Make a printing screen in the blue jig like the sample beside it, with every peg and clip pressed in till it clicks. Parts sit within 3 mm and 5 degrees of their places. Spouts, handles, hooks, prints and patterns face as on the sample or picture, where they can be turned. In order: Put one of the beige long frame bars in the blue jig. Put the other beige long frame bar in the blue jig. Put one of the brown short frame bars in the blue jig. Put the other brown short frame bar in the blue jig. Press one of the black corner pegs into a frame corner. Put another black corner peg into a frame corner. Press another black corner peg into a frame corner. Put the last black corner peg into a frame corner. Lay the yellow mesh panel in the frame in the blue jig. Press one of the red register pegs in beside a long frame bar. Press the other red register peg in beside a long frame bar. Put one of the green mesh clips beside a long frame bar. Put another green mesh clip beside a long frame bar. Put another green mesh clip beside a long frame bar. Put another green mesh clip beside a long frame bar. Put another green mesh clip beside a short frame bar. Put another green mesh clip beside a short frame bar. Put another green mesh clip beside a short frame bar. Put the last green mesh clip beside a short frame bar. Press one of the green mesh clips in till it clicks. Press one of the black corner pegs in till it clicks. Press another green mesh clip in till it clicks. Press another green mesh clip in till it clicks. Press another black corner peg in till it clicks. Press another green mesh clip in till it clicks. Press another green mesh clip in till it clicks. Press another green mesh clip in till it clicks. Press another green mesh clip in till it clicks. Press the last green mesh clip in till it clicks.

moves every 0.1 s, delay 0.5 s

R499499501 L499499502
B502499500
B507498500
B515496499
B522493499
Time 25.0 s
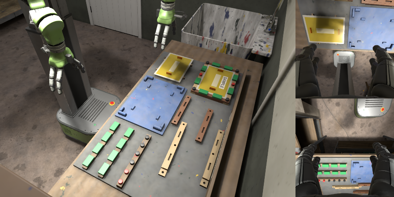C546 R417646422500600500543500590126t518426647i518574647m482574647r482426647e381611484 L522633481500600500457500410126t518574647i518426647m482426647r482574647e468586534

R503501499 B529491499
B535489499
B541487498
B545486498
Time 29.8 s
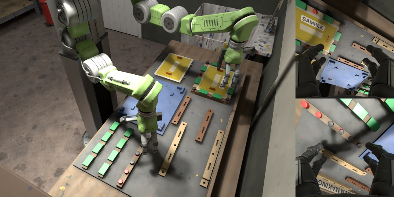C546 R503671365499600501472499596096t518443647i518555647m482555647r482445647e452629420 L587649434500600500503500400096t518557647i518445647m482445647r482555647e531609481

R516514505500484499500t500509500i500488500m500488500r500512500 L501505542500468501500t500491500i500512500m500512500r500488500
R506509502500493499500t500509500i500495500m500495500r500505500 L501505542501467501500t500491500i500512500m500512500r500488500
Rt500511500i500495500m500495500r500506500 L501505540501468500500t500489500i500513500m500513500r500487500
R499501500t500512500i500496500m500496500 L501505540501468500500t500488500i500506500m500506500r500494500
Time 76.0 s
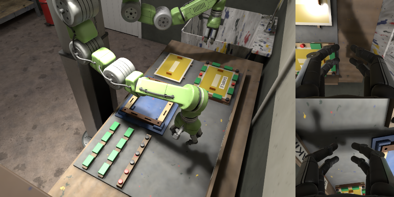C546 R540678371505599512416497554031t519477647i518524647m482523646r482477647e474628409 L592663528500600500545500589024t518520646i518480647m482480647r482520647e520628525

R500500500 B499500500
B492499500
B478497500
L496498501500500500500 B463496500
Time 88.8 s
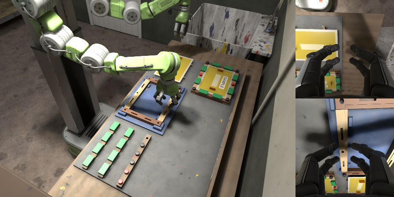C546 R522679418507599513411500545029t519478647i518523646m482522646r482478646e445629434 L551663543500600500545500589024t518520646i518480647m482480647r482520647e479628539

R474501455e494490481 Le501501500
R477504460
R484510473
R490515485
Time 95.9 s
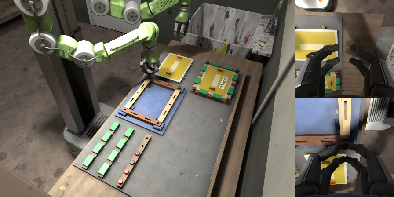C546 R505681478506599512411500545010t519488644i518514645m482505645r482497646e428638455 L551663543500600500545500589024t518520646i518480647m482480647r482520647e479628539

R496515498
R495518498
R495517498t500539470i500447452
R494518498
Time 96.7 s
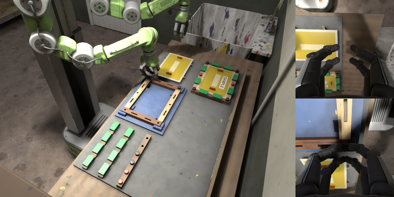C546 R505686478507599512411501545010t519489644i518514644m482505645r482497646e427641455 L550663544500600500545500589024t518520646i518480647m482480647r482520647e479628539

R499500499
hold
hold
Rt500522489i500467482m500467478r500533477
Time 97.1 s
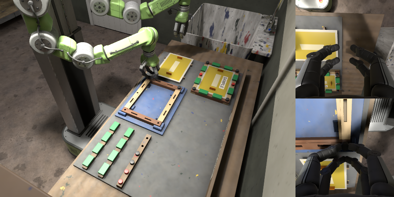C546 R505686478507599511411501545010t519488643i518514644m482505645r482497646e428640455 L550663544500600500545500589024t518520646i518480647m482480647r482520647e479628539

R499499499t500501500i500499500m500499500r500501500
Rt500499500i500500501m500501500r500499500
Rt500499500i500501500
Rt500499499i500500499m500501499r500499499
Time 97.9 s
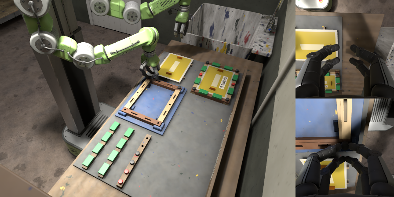C546 R505686478506599512411500545014t518486645i518516645m482507647r482495647e428640455 L551663543500600500545500589024t518520646i518480647m482480647r482520647e479628539

R498485491t500498501i500502501
R497486479t500502501i500498501
R495490465i500497500
R494495455m500501500
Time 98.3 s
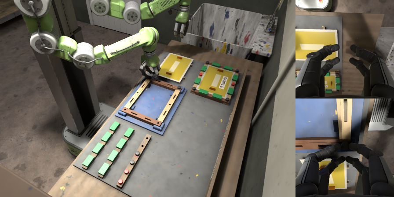C546 R505686478506599512411500545020t518483644i518518645m482510646r482492646e428640455 L551663543500600500545500589024t518520646i518480647m482480647r482520647e479628539

R493498449
R493500446i500499500
R493500446
R493500447
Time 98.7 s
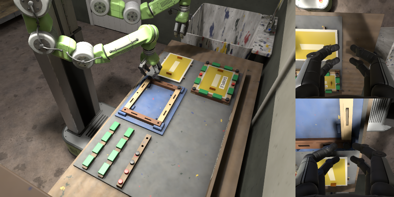C546 R505681473506599512411500545032t519476646i518525646m482521647r482478647e427639454 L551663544500600500545500589024t518520646i518480647m482480647r482520647e479628539

R493499447
R494500447
R494500447
R493499447
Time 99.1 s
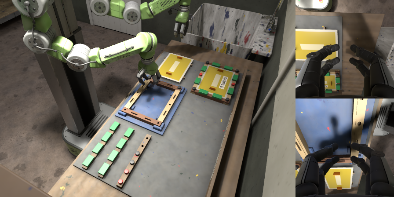C546 R503679452506599513411500545029t519478647i518523646m482522647r482478647e424638448 L551663543500600500545500589024t518520646i518480647m482480647r482520647e479628539

R493499447
R493500447
R494499447
R494499446
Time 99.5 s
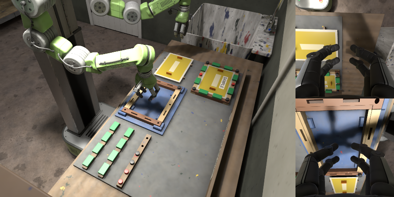C546 R500679429506599513411500545028t519478647i518522646m482522647r482478647e424636442 L551663543500600500545500589024t518520646i518480647m482480647r482520647e479628539

R493500447
R493499448
R493499448
R494501452
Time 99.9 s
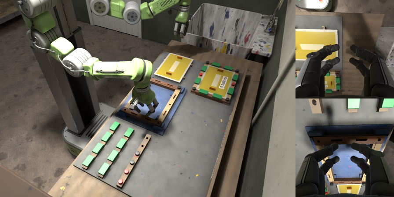C546 R498680406506599513411499545028t519478647i518522646m482522647r482478647e427634434 L551663543500600500545500589024t518520646i518480647m482480647r482520647e479628539

R495504458
R496510472
R497515485
R498514494
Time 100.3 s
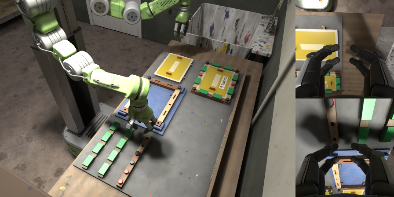C546 R495680383506599513411499545028t519478647i518522646m482522647r482478647e432630422 L551663543500600500545500589024t518520646i518480647m482480647r482520647e479628539

R499509499
R500504501
hold
Rt500499500
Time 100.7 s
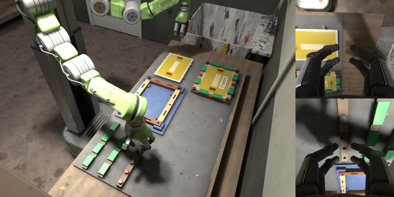C546 R494681367506599513411499545028t519478647i518522646m482522647r482478647e435626412 L551663543500600500545500589024t518520646i518480647m482480647r482520647e479628539

hold
Rt500503500i500498500m500497500r500503500
R497503501t500505500i500496500m500495500r500505500
R496506501t500505500i500496500r500505500
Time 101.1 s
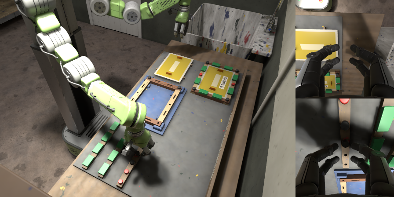C546 R493687364506599513411500545028t519478647i518522646m482522647r482478647e435627411 L550663543500600500545500589024t518520646i518480647m482480647r482520647e479628539

R497504500t500505500i500496500m500495500r500505500
Rt500505500i500496500m500495500r500505500
Rt500505500i500496500m500495500r500505500
Rt500503500i500496500m500495500r500505500
Rt500500499i500501500m500495500r500506500
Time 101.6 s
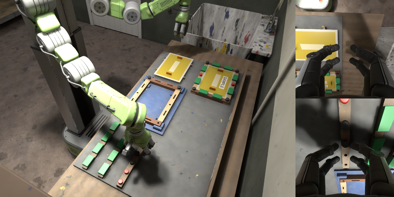C546 R493687364506599512411500545025t519480647i518521646m482520647r482480647e435627411 L551663543500600500545500589024t518520646i518480647m482480647r482520647e479628539

Ri500501500m500495500r500506500
Rm500495500r500506500
Rm500495500r500505500
Ri500498499m500499499r500502499
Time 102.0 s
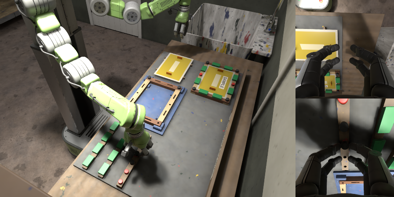C546 R493688364506599512411500545015t519485647i518517647m482514647r482486647e435628411 L551663543500600500545500589024t518520646i518480647m482480647r482520647e479628539

Rt500518492i500473487m500475485r500525484
Rt500533479i500453467m500457463r500544462
Rt500542467i500446450m500449445r500551444
Rt500541468i500447451m500450447r500550446
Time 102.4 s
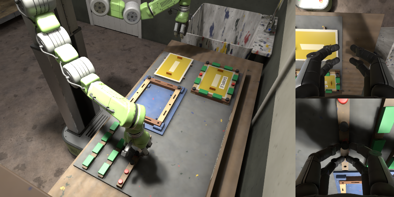C546 R493688364506599512411500545017t519485646i518518647m482510647r482492647e435628411 L551663543500600500545500589024t518520646i518480647m482480647r482520647e479628539

Rt500540469m500451448
R499495501t500539471r500549447
R499490501
R499483501
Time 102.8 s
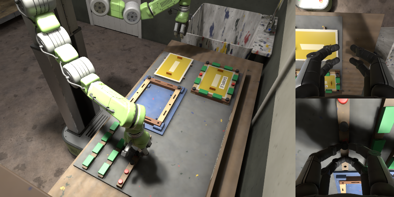C546 R493688364506599512411500545011t519487645i518514645m482506645r482496645e435628411 L551663543500600500545500589024t518520646i518480647m482480647r482520647e479628539

R500478502
R504477508
R509481517
R516488529
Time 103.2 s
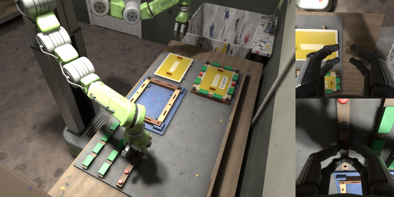C546 R493688364506599513411500545010t519489644i518514645m482505644r482497645e435628411 L551663543500600500545500589024t518520646i518480647m482480647r482520647e479628539

R522495538
R525499543
R526499544
R526500545
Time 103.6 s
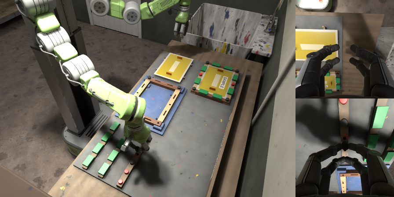C546 R494680365506599512411500545010t519489644i518514645m482505644r482497645e435625412 L550663543500600500545500589024t518520646i518480647m482480647r482520647e479628539

R525500542
R520503535
R515505526
R507506515
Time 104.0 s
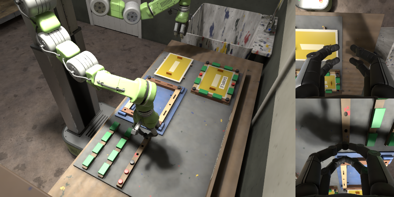C546 R501677378506599512411500545010t519489644i518514645m482505644r482497645e438626419 L550663543500600500545500589024t518520646i518480647m482480647r482520647e479628539

R502504506
R499503501
hold
hold
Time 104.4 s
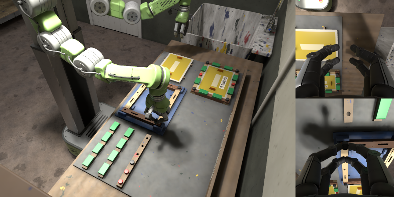C546 R513677397506599512411500545010t519489644i518514645m482505644r482497645e442628426 L551663543500600500545500589024t518520646i518480647m482480647r482520647e479628539

hold
R499501499
R498503499
R498504499
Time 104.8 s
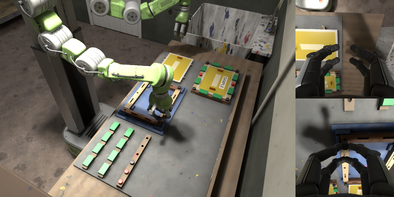C546 R516680402506599512411500545010t519489644i518514645m482505644r482497645e443629427 L551663543500600500545500589024t518520646i518480647m482480647r482520647e479628539

R499505499
R499507500
R498510501
R498511501
